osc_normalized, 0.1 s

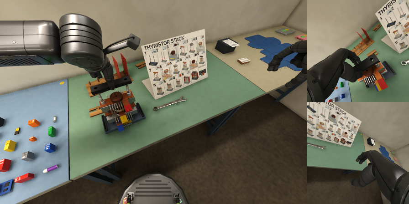R 405 -406 316, 0 0 -100, 100 0 0, 62, tips 15 8 124, 23 85 125, 6 85 126, -10 41 66, -21 39 59. L 431 153 259, 0 -2 -100, -92 -40 0, 24, tips 15 -27 124, 23 -66 125, 6 -66 125, -10 -43 56, -22 -42 51. Base. Head 0 48. Camera 103 -3 563, 62 0 -79, 0 -100 0

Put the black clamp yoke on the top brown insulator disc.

[0.001, 0.002, 0.000, 0.000, 0.000, 0.000, -0.30, 0.000, 0.000, 0.000, 0.000, 0.000, 0.000, 0.000, 0.000, 0.000, 0.000, 0.000, 0.000, 0.000, 0.000, 0.000, 0.000, 0.000, 0.000, 0.000, 0.000, 0.000, 0.80, 0.000, 0.000, 0.000, 0.000, 0.000, 0.000, 0.000, 0.000, 0.000, 0.000, 0.000, 0.000, 0.000, 0.000, 0.000, 0.000, 0.000, 0.000, 0.000, 0.000]
